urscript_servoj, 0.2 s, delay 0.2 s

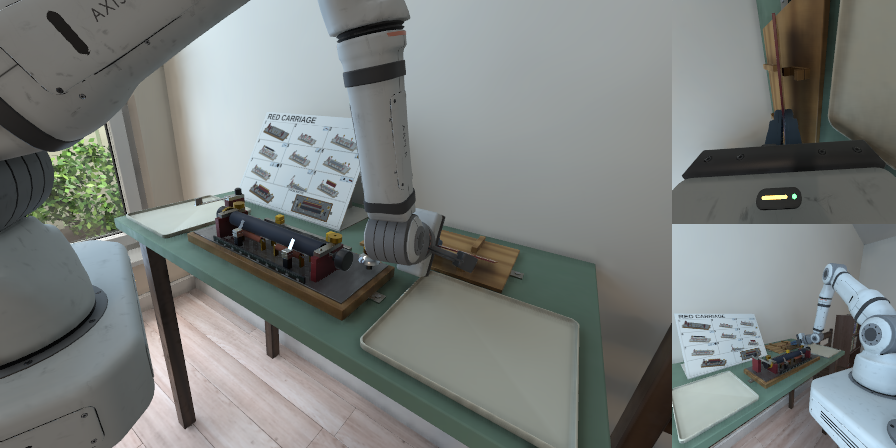R joints 17 47 120 -40 -57 99, 676 -65 45, 87 29 -39, -37 -12 -92, 3. Torso joints 467. Base. Camera 179 -402 307, 55 75 -37, 81 -58 4
servoj([0.2991, 0.8194, 2.0891, -0.6962, -0.9875, 1.7312])
rq_move(248)
set_torso([0.467])
set_base([0.000, 0.000, 0.0000])

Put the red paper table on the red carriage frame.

servoj([0.3013, 0.8151, 2.0985, -0.6963, -0.9918, 1.7270])
rq_move(254)
